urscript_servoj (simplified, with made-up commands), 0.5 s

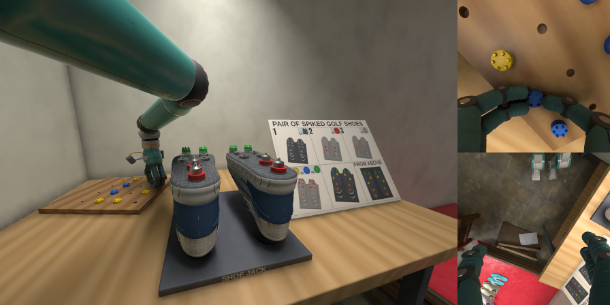R joints 106 60 -48 105 110 -115 -14, 412 -152 347, 0 0 -100, 1 100 0, 126, tips 0 -75 146, 12 74 147, -12 74 147. L joints 94 39 126 74 89 74 1, 352 657 18, 0 -1 -100, -9 100 -1, 16, tips 0 19 130, 12 -15 131, -12 -13 132. Torso joints 456. Base. Head 46 11. Camera 171 67 256, 68 70 -19, 72 -70 0
right: servoj([1.8490, 1.0458, -0.8433, 1.8297, 1.9257, -1.9985, -0.2483])
right: rq_move(0)
right: set_thumb([0.000, -0.075, 0.146])
right: set_index([0.012, 0.074, 0.147])
right: set_middle([-0.012, 0.074, 0.147])
left: servoj([1.6451, 0.6841, 2.1908, 1.2936, 1.5568, 1.2932, 0.0144])
left: rq_move(223)
left: set_thumb([0.000, 0.019, 0.130])
left: set_index([0.012, -0.015, 0.131])
left: set_middle([-0.012, -0.013, 0.132])
set_torso([0.456])
set_base([0.000, 0.000, 0.0000])
set_head([0.7984, 0.1933])

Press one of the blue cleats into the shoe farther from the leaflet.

left: servoj([1.6792, 0.6848, 2.1630, 1.3197, 1.5379, 1.3141, 0.0049])
left: rq_move(230)
left: set_thumb([0.000, 0.016, 0.128])
left: set_index([0.012, -0.013, 0.129])
left: set_middle([-0.012, -0.013, 0.130])
set_base([0.000, 0.000, -0.0001])
